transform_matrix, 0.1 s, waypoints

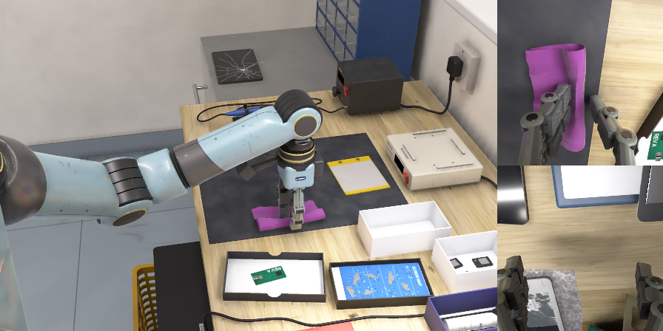R 627 -241 75, -4 0 -100, 0 -100 0, 104. L 492 526 18, -1 0 -100, 5 -100 -1, 22. Camera 302 -328 781, 10 80 -59, 99 -15 -3
right matrix: 0.999 0.000 -0.038 0.627 0.000 -1.000 -0.002 -0.241 -0.038 0.002 -0.999 0.075; gripper: 0.104
left matrix: 0.998 0.054 -0.013 0.492 0.054 -0.999 0.005 0.526 -0.012 -0.005 -1.000 0.018; gripper: 0.022

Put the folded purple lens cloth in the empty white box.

right matrix: 0.999 0.000 -0.038 0.627 0.000 -1.000 0.001 -0.241 -0.038 -0.001 -0.999 0.075
left matrix: 0.999 0.053 -0.010 0.492 0.053 -0.999 0.006 0.530 -0.010 -0.006 -1.000 0.011; gripper: 0.015
